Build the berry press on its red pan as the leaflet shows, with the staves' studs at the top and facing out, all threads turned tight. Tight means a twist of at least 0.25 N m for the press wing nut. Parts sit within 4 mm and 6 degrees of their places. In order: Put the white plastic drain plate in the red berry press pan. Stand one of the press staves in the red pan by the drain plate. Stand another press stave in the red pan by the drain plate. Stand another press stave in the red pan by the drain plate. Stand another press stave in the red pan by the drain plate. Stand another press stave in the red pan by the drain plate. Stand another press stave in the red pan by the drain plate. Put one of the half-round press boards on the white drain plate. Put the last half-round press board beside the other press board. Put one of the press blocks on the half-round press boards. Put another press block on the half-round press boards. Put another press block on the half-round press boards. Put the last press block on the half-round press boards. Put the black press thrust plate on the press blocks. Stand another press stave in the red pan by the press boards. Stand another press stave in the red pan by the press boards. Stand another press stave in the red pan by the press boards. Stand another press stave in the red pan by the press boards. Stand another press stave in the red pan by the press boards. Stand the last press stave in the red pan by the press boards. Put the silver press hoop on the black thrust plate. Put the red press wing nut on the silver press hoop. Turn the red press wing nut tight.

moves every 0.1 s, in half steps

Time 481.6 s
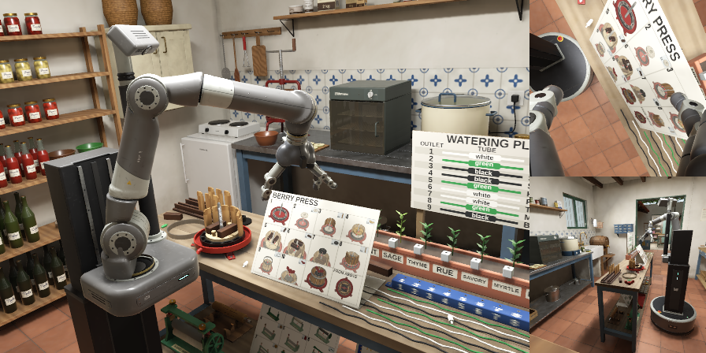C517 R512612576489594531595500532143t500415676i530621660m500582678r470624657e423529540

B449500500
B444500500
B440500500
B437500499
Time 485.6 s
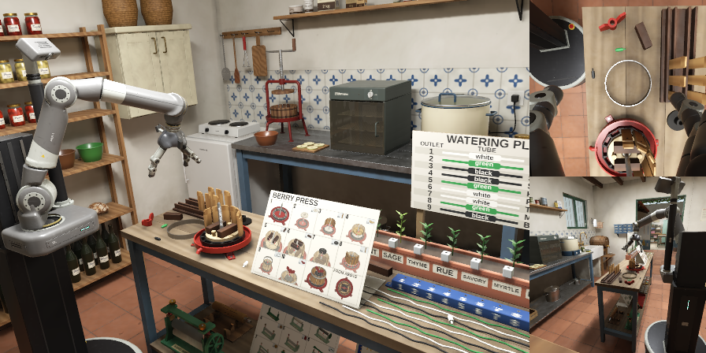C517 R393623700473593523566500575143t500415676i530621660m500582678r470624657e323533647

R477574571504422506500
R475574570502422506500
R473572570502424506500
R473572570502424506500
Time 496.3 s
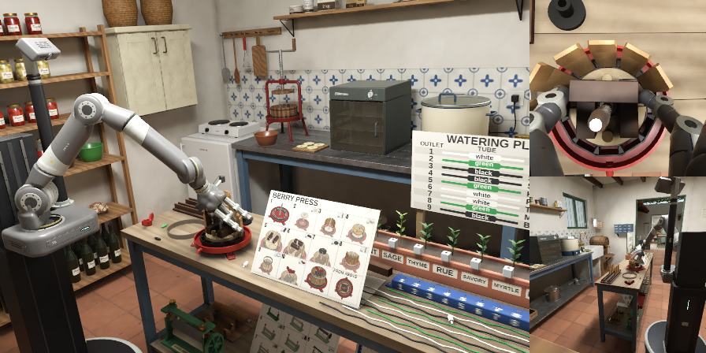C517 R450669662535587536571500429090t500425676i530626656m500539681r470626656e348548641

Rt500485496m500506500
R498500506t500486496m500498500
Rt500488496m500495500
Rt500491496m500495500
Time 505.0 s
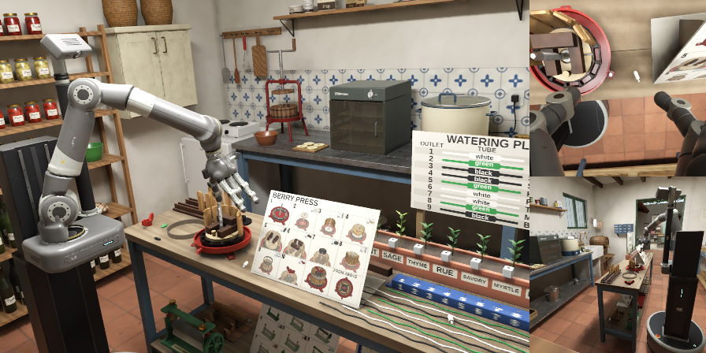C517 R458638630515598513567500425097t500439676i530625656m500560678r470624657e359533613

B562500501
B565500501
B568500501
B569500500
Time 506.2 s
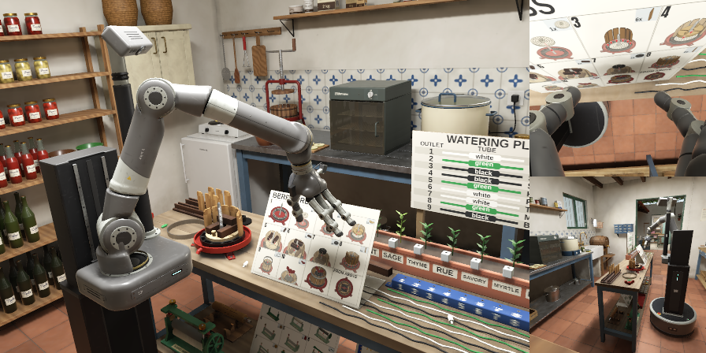C517 R531638567515598513567500426097t500439676i530625656m500560678r470624657e429533552

B570500501
B568500501
B566500501
B563500500
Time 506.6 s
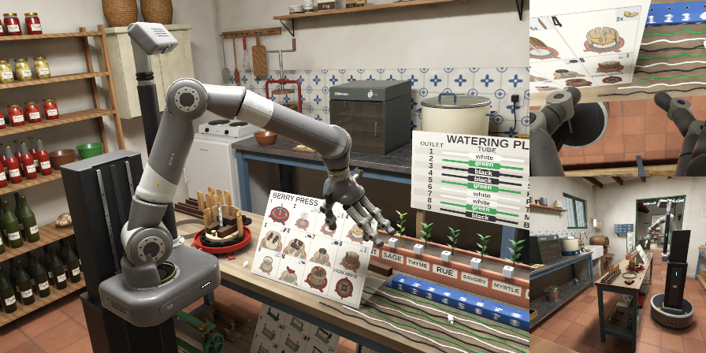C517 R555638548515598513567500426097t500439676i530625656m500560678r470624657e452533533

B560500500
B558500501
B555500501
B552500500
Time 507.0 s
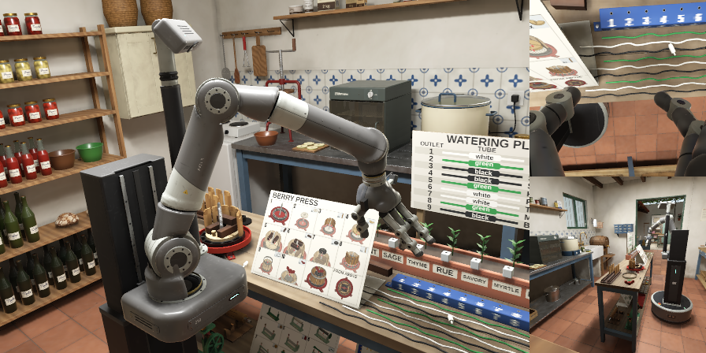C517 R574638531515598513567500426097t500439676i530625656m500560678r470624657e472533516

B548500500
B544500501
B539500501
B535500500
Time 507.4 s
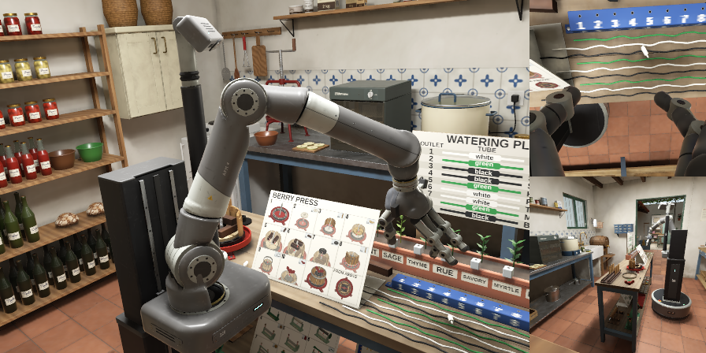C517 R589638518515598513567500426097t500439676i530625656m500560678r470624657e487533503

B531500500
B526500500
B521500500
B516500500
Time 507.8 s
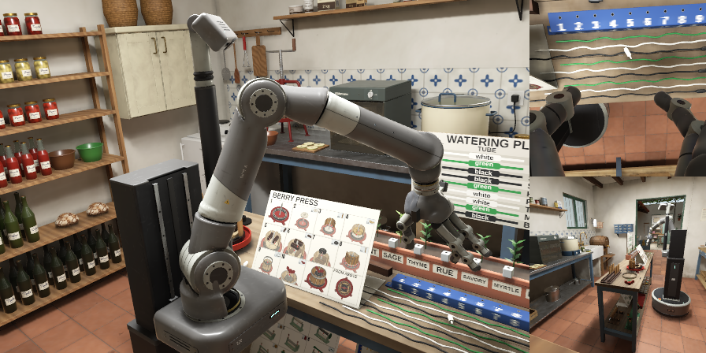C517 R599638511515598513567500426097t500439676i530625656m500560678r470624657e496533495

B512500500
B507500500
hold
hold
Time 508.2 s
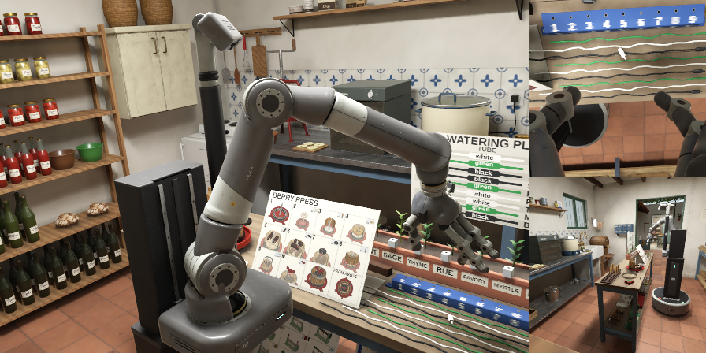C517 R601638508515598513567500426097t500439676i530625656m500560678r470624657e499533493

R501504524498500500500
R505508552498502502500
R506514584496502504500
R505518606494502506500
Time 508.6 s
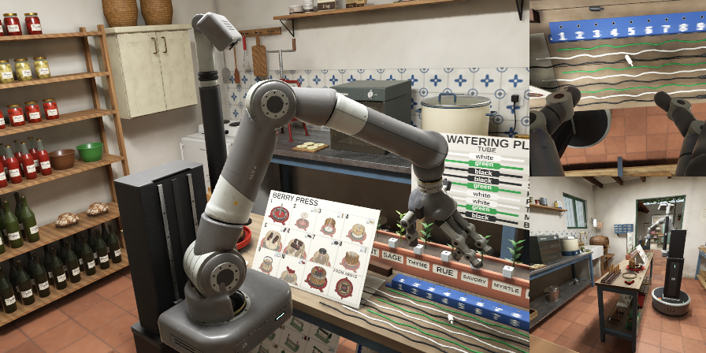C517 R602639519513598512567500426097t500439676i530625656m500560678r470624657e502535497

R502520614492502506500
R498522618492502506500
R490522619494504506500
R484522617494504506500
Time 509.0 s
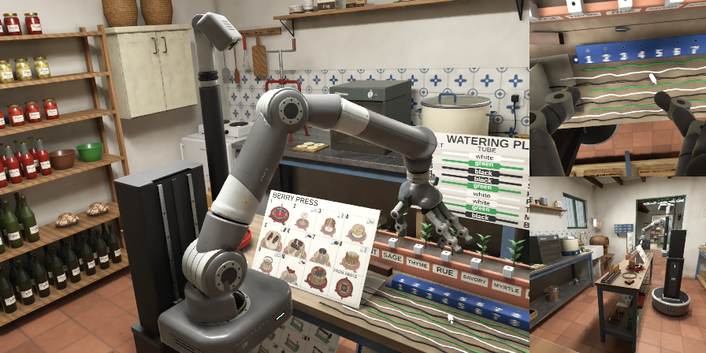C517 R601644545508600506565499424097t500439676i530625656m500560678r470624657e508542510

R474522613494502504500
R466524612494502504500
R456524608494502506500
R449524603494502508500e493534560
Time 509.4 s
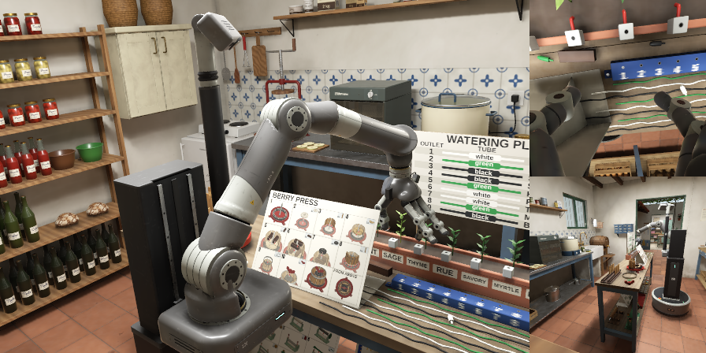C517 R594649570503600500563498423097t500439676i530625656m500560678r470624657e510550524

R448526585494502506500
R451534567496502504500
R462552546498502504500
R475566529
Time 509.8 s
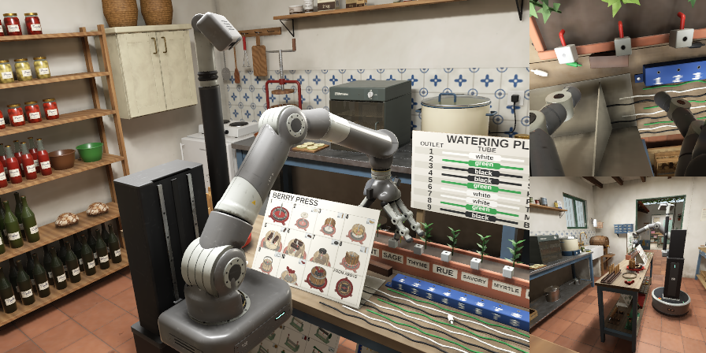C517 R584658586499600497562498421097t500439676i530625656m500560678r470624657e508556534

R487564515
R494548506500500500500
R498524500
R500508500
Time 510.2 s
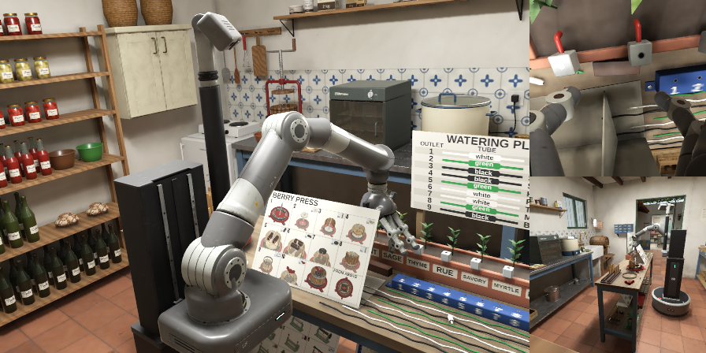C517 R582669588498600496562498421097t500439676i530625656m500560678r470624657e510560537

hold
hold
hold
hold
R500498496
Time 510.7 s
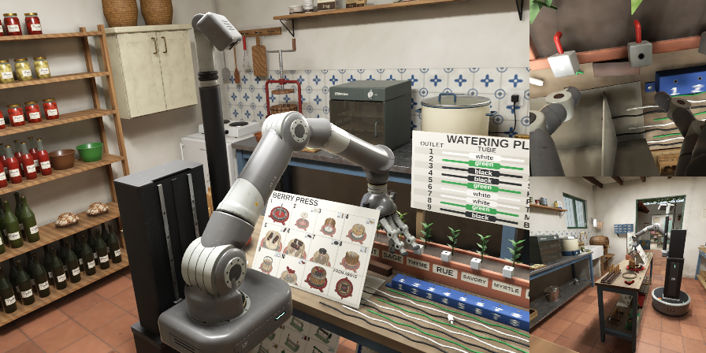C517 R582669588499600496562498421097t500439676i530625656m500560678r470624657e510560537

hold
hold
hold
R496524500500494492500
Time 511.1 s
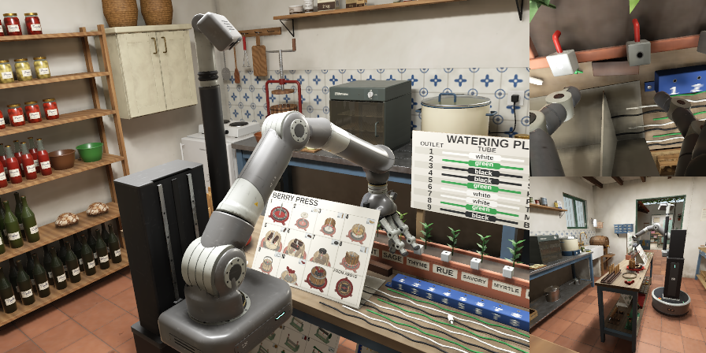C517 R582669588499600496562498421097t500439676i530625656m500560678r470624657e510560537

R496548500501488484500
R496554502501490482500
R502550506503494486500
R506550508504500492500
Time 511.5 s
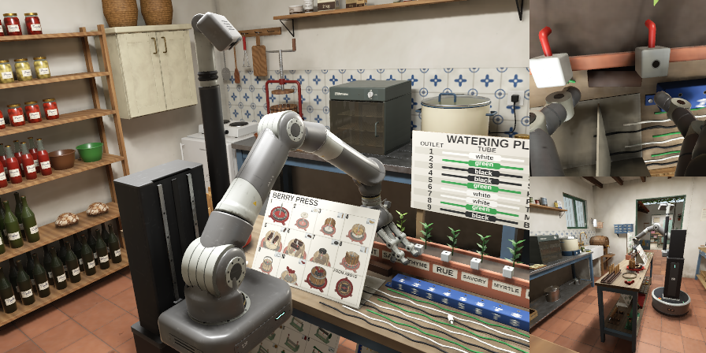C517 R582678588509600497566492426097t500439676i530625656m500560678r470624657e507560539

R509548510504506496500
R506542508
R502536502
R500522500502500500500
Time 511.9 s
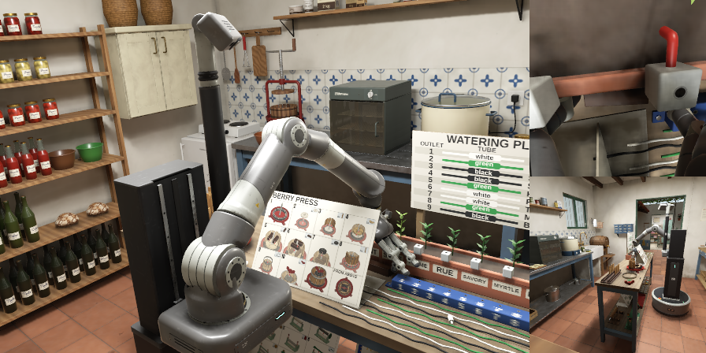C517 R584689590511599499564491424097t500439676i530625656m500560678r470624657e510565542

hold
hold
hold
Rt500506500i500501498m500489500r500502498
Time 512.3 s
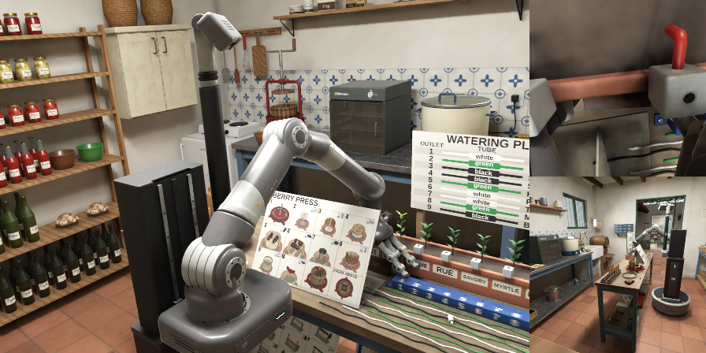C517 R583690590511599499564492424097t500439676i530625656m500560678r470624657e510565542

Rm500486501
Rt500506500i500503497m500484500
Rt500504500i500505495m500484499
Rt500508499m500484498
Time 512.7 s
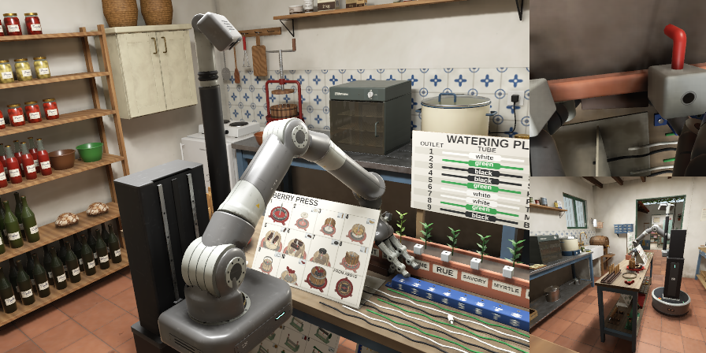C517 R584690590511599499564492424084t500442676i530623658m500550679r470626655e510565542

Rt500512498m500484498
Rt500516498m500484498
Rt500518498
Rt500520498
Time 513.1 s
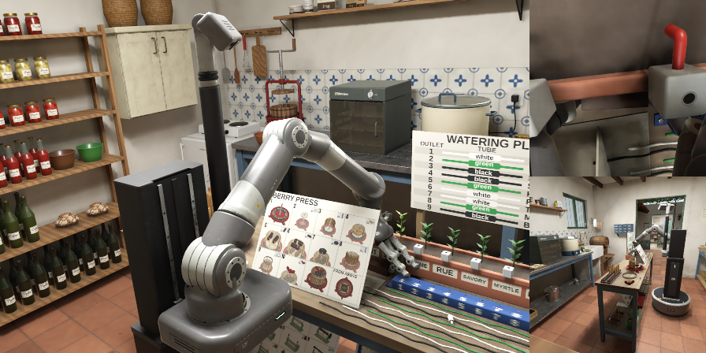C517 R584690590511599499564492424082t500443675i530624657m500549678r470626655e510565542

Rt500521499
hold
hold
hold
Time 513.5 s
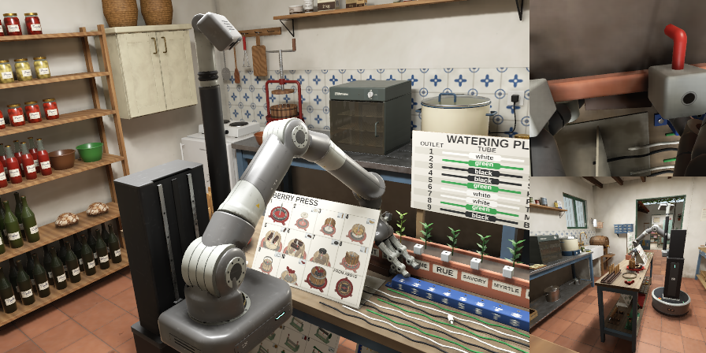C517 R584690590511599499564492424082t500448675i530624657m500553679r470626655e510565542

hold
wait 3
R498496498
R498482498
R498466498
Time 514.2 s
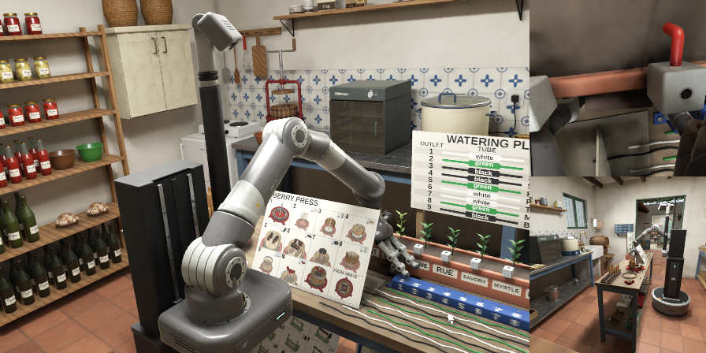C517 R583689590511599499564492424082t500448676i530624657m500554679r470626655e510564542

R494454494498496502500
R490448493496494504500
R494442494496496504500
R498438496496498504500
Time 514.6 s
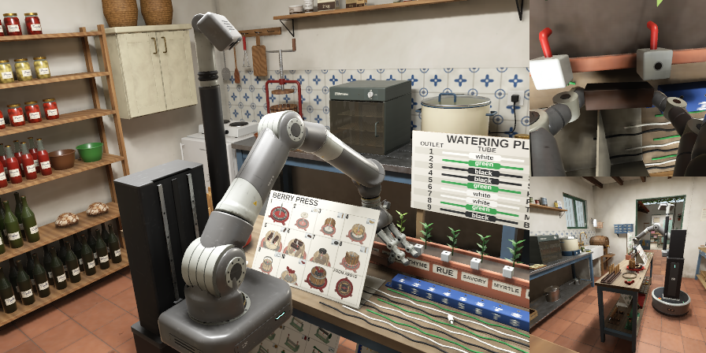C517 R582677588510600498567492426082t500448676i530624657m500554679r470626655e507559538

R504436502494500504500
R506436506494504504500
R506446508494504504500
R506458506496504502500
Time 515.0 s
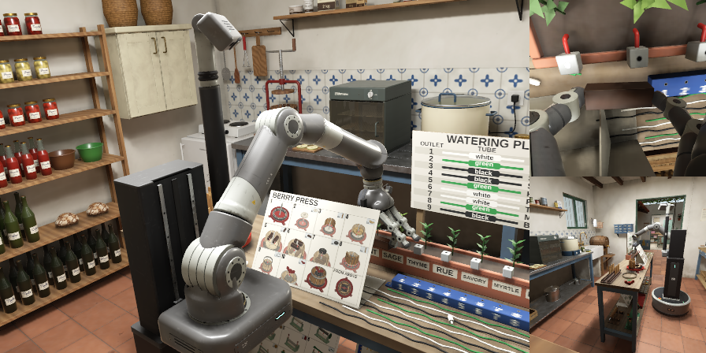C517 R583665589507600495566491425082t500448676i530624657m500554679r470626655e506557537

R504478504
R502492500
hold
hold
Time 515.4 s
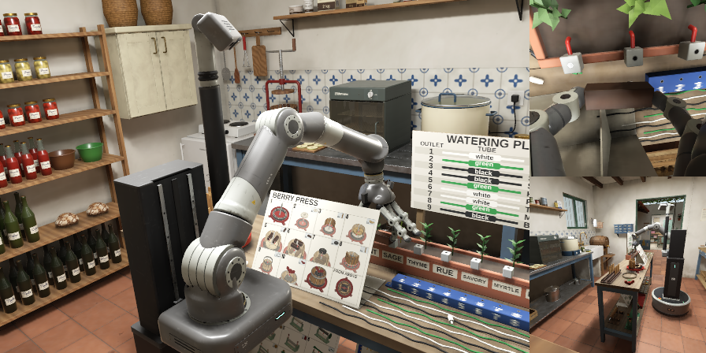C517 R584661590506600494565491425082t500448676i530624657m500554679r470626655e506557537

R500474500
R502446498
R503426490
R509420482500502502500
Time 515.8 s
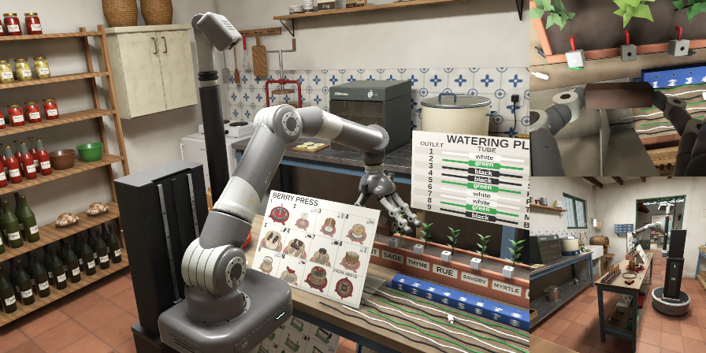C517 R584653589507600494565491425082t500448676i530624657m500554679r470626655e505554535

R518424469500504502500
R527434451500504500500
R536456426500508500500
R539474408500510500500
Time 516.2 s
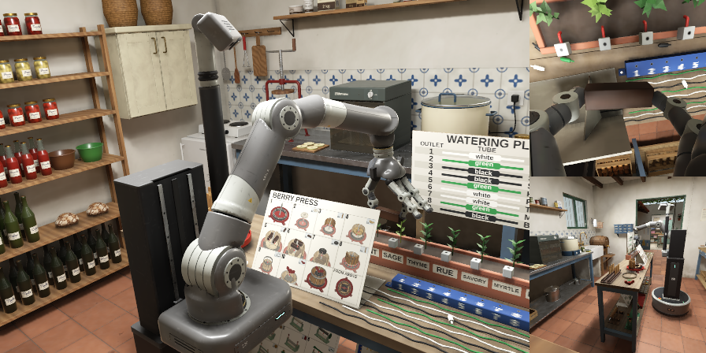C517 R590637578506600494562491422082t500448676i530624657m500554679r470626655e505549528

R535484392500510500500
R522484385500510498500
R510484379502510498500e477462451
R500484378502510498500
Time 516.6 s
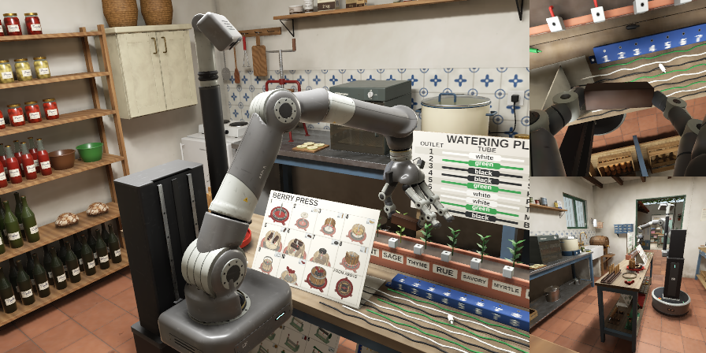C517 R595633553507600495555492417082t500448676i530624657m500554679r470626655e503542517

R492486378500508498500
R484486381498508500500
R480488387498508500500
R479492399500508500500
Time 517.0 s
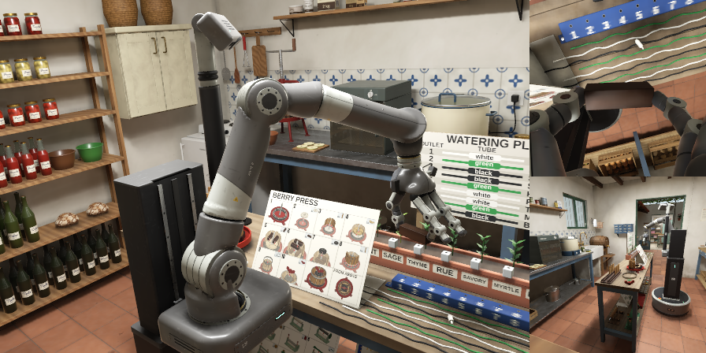C517 R592631526508600495550492414082t500448676i530624657m500554679r470626655e495534504

R480504417500506500500
R483518437
R490534462498502500500
R497538482
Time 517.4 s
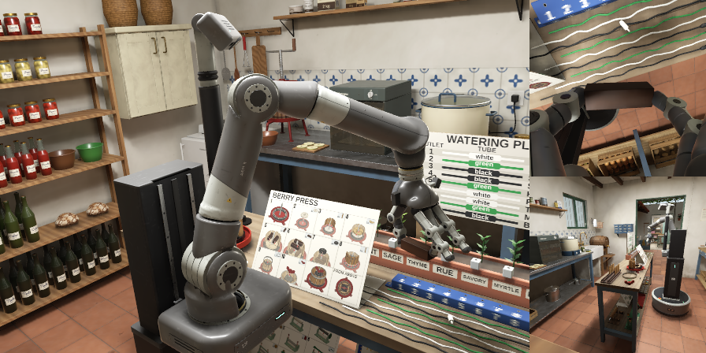C517 R588634512508600495547492412082t500448676i530624657m500554679r470626655e492531498

R500526494
hold
hold
hold
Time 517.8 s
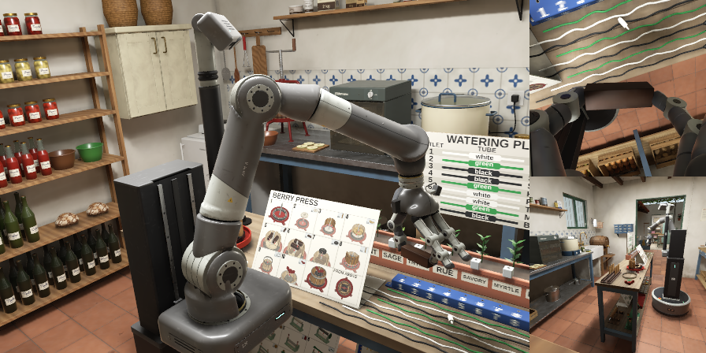C517 R588638511508600494547491412082t500448676i530624657m500554679r470626655e493532499

hold
B498500500
B493500500
B486500500
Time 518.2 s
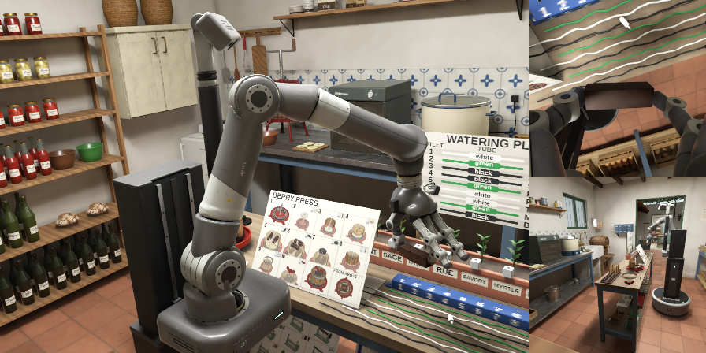C517 R587638512508600494547492412082t500448676i530624657m500554679r470626655e492532500

B481500499
B476500499
B470500499
B465500499
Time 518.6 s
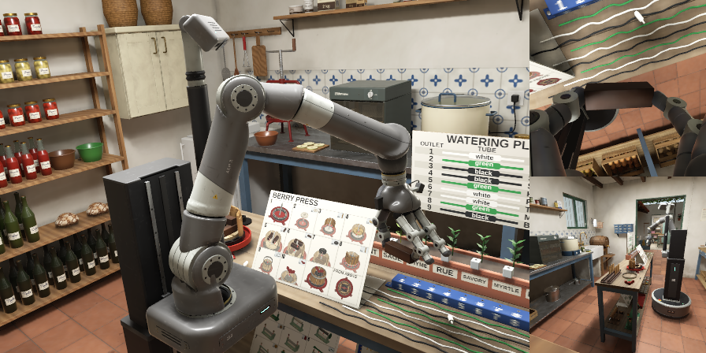C517 R580638518508600494547492412082t500448676i530624657m500554679r470626655e484532506

B461500499
B456500498
B451500498
B447500498
